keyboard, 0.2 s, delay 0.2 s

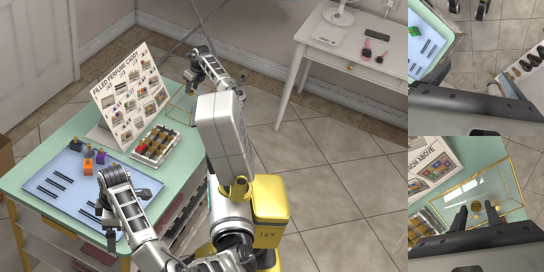R 100 1330 1703, -10 99 9, 67 0 74, 40. L -116 1099 761, 0 100 0, 4 0 -100, 110. Base. Camera 2207, 8 69 72, 99 -12 0

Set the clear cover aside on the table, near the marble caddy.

R> a1 f1
